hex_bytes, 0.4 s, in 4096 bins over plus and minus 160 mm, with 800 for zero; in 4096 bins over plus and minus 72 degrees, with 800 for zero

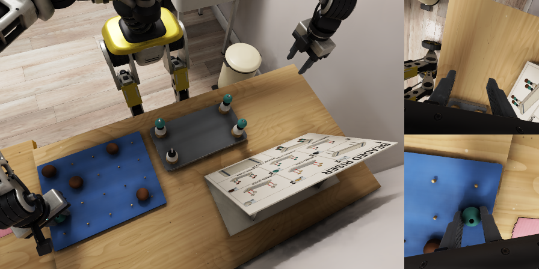R -315 722 53, 0 100 0, -72 0 -70, 29. L 362 565 508, 0 100 0, 46 0 -89, 53. Base. Camera 740, 10 91 40, 99 -11 0

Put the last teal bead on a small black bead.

86266D5087FD7F1701C8980080080080080080085B800800800
